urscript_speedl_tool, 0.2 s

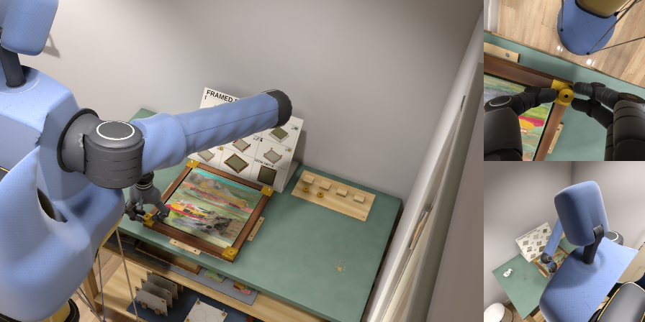R -264 1527 1255, 0 100 0, -99 0 17, 25, tips 0 -24 158, 15 23 160, -15 23 160. Base. Camera 1571, 3 70 72, 100 -5 0

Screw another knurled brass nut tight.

speedl(in_tool([-0.006, 0.001, 0.000, 0.00, -0.01, -1.74]), a=5)
rq_move(214)
set_thumb([0.000, 0.000, 0.000])
set_index([0.000, 0.000, 0.000])
set_middle([0.000, 0.000, 0.000])
set_base([0.000, 0.000, 0.00])
